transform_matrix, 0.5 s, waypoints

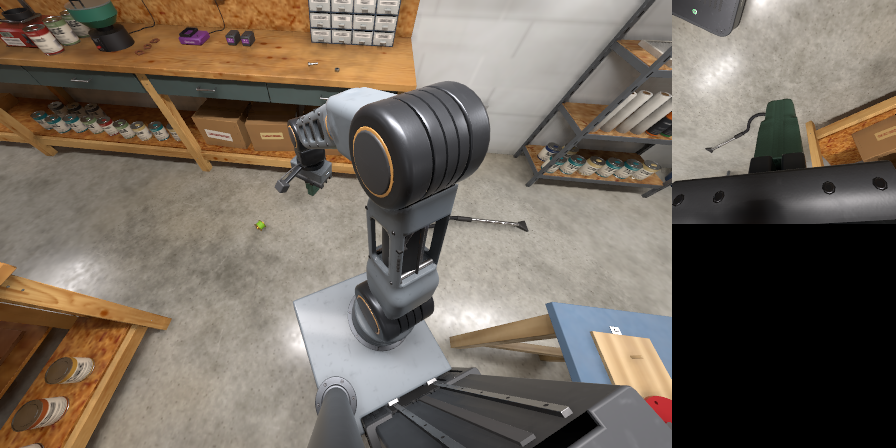R 433 38 1032, 1 1 -100, 80 61 1, 0. Base. Head -22 58. Camera 5 140 1535, 49 -20 -85, -37 -93 0
matrix: -0.606 0.796 0.006 0.433 0.796 0.606 0.007 0.038 0.002 0.009 -1.000 1.032; gripper: 0.000
base: 0.000 0.000 0.000
head: -0.383 1.013

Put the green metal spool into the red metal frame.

matrix: -0.606 0.795 0.006 0.433 0.795 0.606 0.004 0.038 0.000 0.007 -1.000 1.033
base: 0.166 0.009 0.118
